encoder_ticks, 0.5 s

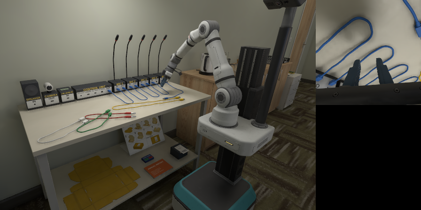R joints 99 27 104 34 42 -87, 56 -569 879, 34 -25 -91, 59 81 -1, 31. Torso joints 385. Base. Camera 1000 507 1301, -60 -70 -38, -77 63 3
3172,2353,3234,2435,2523,1055,31,385,0,0,2048

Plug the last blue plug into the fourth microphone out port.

3148,2289,3361,2433,2605,740,31,385,0,0,2048
